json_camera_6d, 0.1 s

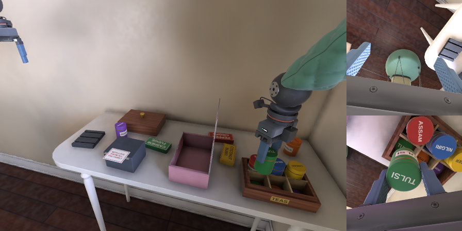R 285 119 531, -1 88 47, 87 -23 44, 51. L -687 -235 740, -2 88 47, 100 1 2, 110. Base. Camera 505, 1 -88 -47
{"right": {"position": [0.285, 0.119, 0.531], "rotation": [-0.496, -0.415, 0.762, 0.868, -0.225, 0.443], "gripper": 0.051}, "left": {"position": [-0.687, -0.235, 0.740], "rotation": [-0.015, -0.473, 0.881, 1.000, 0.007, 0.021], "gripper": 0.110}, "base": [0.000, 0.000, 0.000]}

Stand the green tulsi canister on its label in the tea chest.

{"right": {"position": [0.285, 0.127, 0.536], "rotation": [-0.496, -0.415, 0.762, 0.868, -0.225, 0.443], "gripper": 0.042}, "left": {"position": [-0.687, -0.235, 0.741], "rotation": [-0.015, -0.473, 0.881, 1.000, 0.007, 0.020], "gripper": 0.110}, "base": [0.000, 0.000, 0.000]}
